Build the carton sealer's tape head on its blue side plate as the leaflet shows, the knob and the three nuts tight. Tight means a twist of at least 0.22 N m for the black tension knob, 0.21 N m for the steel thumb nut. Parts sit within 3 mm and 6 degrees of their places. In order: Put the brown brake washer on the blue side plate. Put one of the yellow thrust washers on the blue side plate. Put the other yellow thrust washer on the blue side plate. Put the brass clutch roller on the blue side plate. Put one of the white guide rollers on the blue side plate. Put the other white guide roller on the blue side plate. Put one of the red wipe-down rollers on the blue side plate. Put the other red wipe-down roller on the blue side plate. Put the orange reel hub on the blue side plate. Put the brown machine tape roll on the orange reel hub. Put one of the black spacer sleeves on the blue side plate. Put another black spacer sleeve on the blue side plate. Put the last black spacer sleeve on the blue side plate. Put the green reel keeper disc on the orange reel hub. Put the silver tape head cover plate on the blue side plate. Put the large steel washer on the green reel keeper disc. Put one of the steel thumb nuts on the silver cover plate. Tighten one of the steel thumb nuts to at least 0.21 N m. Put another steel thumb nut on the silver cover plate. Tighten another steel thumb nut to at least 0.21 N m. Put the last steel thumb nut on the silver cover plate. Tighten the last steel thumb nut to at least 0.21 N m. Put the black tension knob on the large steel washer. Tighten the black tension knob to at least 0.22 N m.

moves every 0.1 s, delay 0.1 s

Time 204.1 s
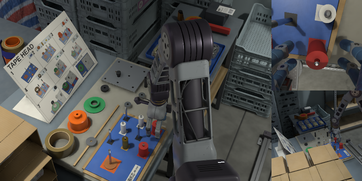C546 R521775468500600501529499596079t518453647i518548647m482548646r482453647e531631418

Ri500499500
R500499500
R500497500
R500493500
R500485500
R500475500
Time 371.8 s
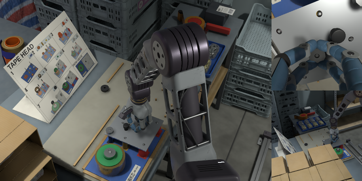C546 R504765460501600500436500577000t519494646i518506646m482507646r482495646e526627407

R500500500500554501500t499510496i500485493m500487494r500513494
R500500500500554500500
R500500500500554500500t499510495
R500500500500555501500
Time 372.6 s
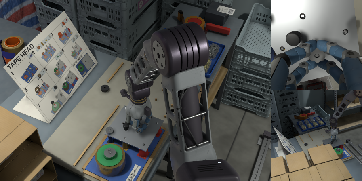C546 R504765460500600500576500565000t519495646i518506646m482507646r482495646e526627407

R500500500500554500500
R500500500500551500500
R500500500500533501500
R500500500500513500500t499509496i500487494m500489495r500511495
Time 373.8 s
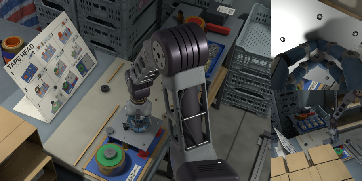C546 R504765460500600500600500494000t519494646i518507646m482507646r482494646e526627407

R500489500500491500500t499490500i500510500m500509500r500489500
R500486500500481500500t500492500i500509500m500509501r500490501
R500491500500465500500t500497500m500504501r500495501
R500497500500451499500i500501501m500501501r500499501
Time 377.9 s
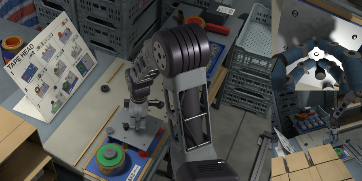C546 R504763460500600500487500401003t518490647i518509647m482509647r482491647e526627406

R500500500500547500500t500503498i500493497m500493497r500506497
R500501500500552500500t500506496i500488494m500487494r500512494
R500501500500553501500t500509495i500483491m500483491r500516491
R500500500500553501500t500509495i500485492
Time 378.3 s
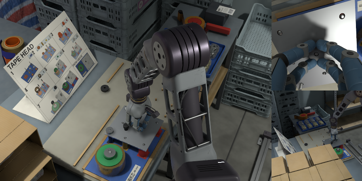C546 R504764460501600500429500430000t519492646i518506647m482507647r482493647e526627406

R501500500500553501500t500510496m500484492r500515493
R501500500500553500500
R501499500500554500500t499509496
R500500500500554500500i500485493r500515493
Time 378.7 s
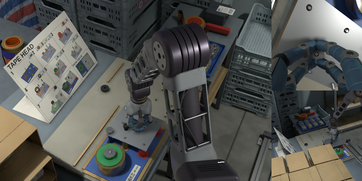C546 R504764460500600500401500488000t519493646i518506646m482506647r482494646e526627406

R500500500500553501500
R500500500500553501500
R501500500500553501500
R500500500500553501500
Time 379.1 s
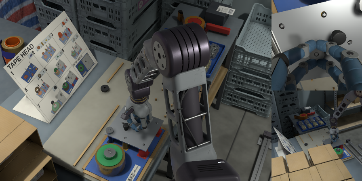C546 R504764460500600500426500567000t519493646i518505646m482506647r482494646e526627406

R500500500500553500500
R500500499500553500500
R500500499500553501500
R500500500500553501500
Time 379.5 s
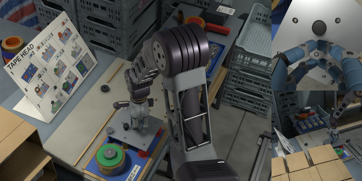C546 R504764460501600501492499600000t519493646i518505646m482506647r482494646e526627406

R500500500500554501500
R500500500500554500500
R500500500500553501500
R500500500500553501500
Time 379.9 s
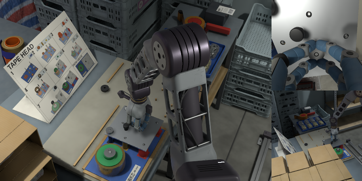C546 R504764460501600500564499577000t519493646i518505646m482506647r482494646e526627406

R500500500500553501500
R499500500500553500500
R499500500500550500500
R499500500500532500500
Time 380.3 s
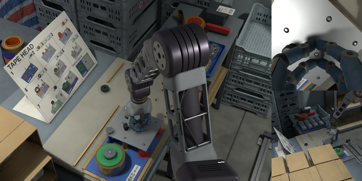C546 R504764460501600500599499513000t519493646i518505646m482506647r482494646e526627406

R500500500500513500500
hold
hold
R499499500500498500500
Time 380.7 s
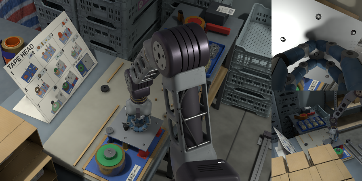C546 R504764460501600500600499493000t519493646i518505646m482506647r482494646e526627406

Rt499504497i500491495m500490494r500509495
R500496500500498501500t500496500i500502499m500502499r500498499
R500494500500498501500t500491501i500510500m500509500r500491500
R500491500500491500500t500491501i500511500m500510500r500490500
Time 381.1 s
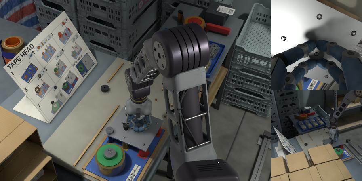C546 R504763460500600500600500495000t519491645i518507646m482507646r482493646e526627406

R499492500500482500500i500511501m500510501r500490501
R500494500500465500500i500505500m500505500r500495500
R500498500500451499500i500501500m500501500r500499500
R500500500500444499500
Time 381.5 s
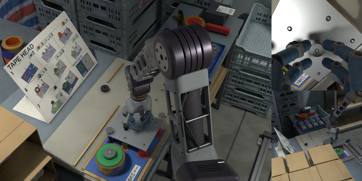C546 R504760460500600500595500531018t519483646i518517646m482517647r482483646e527626403

R500501500500443500500
R500500500500442500500
R500500500500442500500
R500500500500442499500
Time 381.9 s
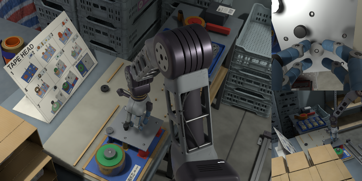C546 R504760460500600500552500586017t519483646i518517646m482516646r482484646e527626403

R500500500500442499500
R500500500500442500500
R500500500500442500500
R500500500500442500500
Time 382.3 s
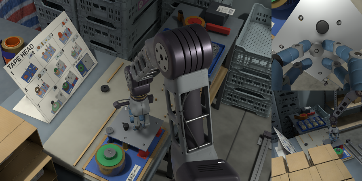C546 R504760460500600500462500592017t519483646i518517646m482516646r482484646e527626403

R500500500500442499500
R500500500500443499500
R500500500500442499500
R500500500500442500500
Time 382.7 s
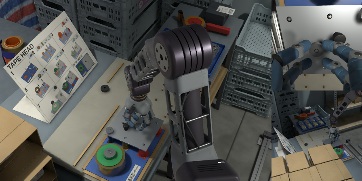C546 R504760460500600500410500544017t519483646i518517646m482516646r482484646e527626403

R500500500500442500500
R500500500500442499500
R500500500500442499500
R500500500500442499500
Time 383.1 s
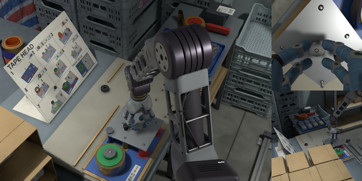C546 R504760460500600500411500454017t519483646i518517646m482516646r482484646e527626403

R500500500500443500500
R500500500500442500500
R500501500500445500500
R500504500500457499500
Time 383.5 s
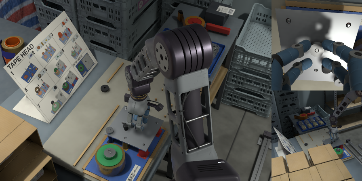C546 R504760460500600500473500404017t519483646i518517646m482516646r482484646e527626403

R500506500500471499500
R500508500500485500500
R500507500
R500505500
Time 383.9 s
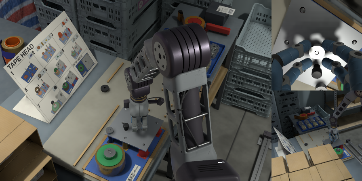C546 R504763460500600500509500400017t519483646i518517646m482516646r482484646e526626405

hold
hold
hold
R500500500500501500500t500503500i500497500m500497500r500502500
R500500500500503500500t500504500i500496500m500496500r500504500
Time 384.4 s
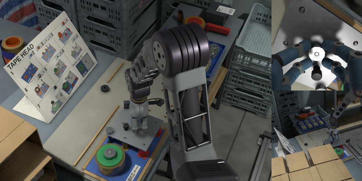C546 R504764460500600500509500400017t519483646i518517646m482516646r482484646e526627406

R500500500500504500500t500504500i500496500m500495500
R500500500500504500500t500504500i500496500m500495500r500504500
R500500500500505500500t500504500i500496500m500495500r500504500
R500500500500509500500t500504500i500496500m500495500
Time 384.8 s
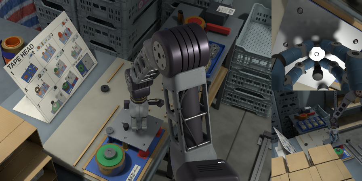C546 R504764460500600500503500400008t519488646i518512646m482511647r482488646e526627406

R500500500500516500500t500504500i500495500m500495500r500504500
R500500500500525500500t500505500i500495500m500495500r500504500
R500500500500537500500t500503500i500495500m500498499r500504500
R500500500500547500500t499500500i500494500m500499499r500505500
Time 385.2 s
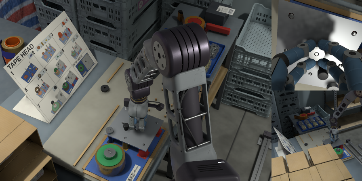C546 R504764460500600500475500403002t519492647i518510647m482509648r482490647e526627406

R500501500500552501500t499503499i500496498m500495498r500503499
R500501500500553501500t499507496i500491495m500489495r500508496
R500501500500553500500t500512495i500487493m500483493r500513494
R500501500500553500500t500512494i500485492m500482492r500515492
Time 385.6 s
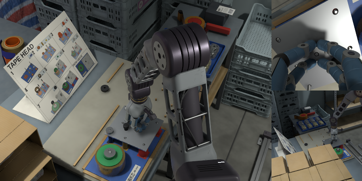C546 R504764460500600500417500444000t519493647i518507647m482508647r482492647e526627406

R500500500500553501500i500485493r500514493
R500500500500554501500
R500500500500554500500
R500500500500553500500
